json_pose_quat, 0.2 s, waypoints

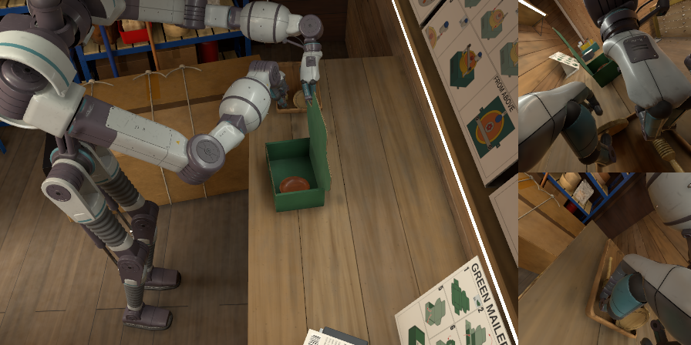R 604 361 27, 32 0 -95, 5 100 1, 0, tips 20 48 152, 25 65 154, 8 55 85. L 694 342 55, 1 -11 -99, -8 99 -12, 27, tips 24 -25 134, 25 -91 135, 8 -54 92. Base. Camera 694 -1173 1278, -9 68 -73, 100 7 -5
{"right": {"position": [0.604, 0.361, 0.027], "rotation": [0.162, 0.026, 0.986, 0.002], "gripper": 0.000, "thumb": [0.020, 0.048, 0.152], "index": [0.025, 0.065, 0.154], "middle": [0.008, 0.055, 0.085]}, "left": {"position": [0.694, 0.342, 0.055], "rotation": [0.005, -0.041, 0.997, -0.058], "gripper": 0.027, "thumb": [0.024, -0.025, 0.134], "index": [0.025, -0.091, 0.135], "middle": [0.008, -0.054, 0.092]}, "base": [0.000, 0.000, 0.000]}

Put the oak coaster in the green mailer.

{"right": {"position": [0.604, 0.359, 0.014], "rotation": [0.158, 0.026, 0.987, -0.005], "thumb": [0.021, 0.051, 0.151], "index": [0.026, 0.066, 0.154], "middle": [0.009, 0.055, 0.085]}, "left": {"position": [0.695, 0.343, 0.053], "rotation": [0.004, -0.041, 0.997, -0.058], "index": [0.024, -0.091, 0.135], "middle": [0.009, -0.054, 0.092]}}
